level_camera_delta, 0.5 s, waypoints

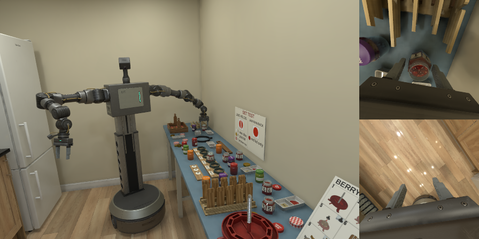R -770 498 1258, -7 97 -25, -96 0 28, 68. L 252 644 2364, 0 100 0, 100 0 7, 68. Base. Camera 692, -1 22 97, 100 5 0

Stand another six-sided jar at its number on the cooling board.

R500500500 L500500500500500500474 B500500500
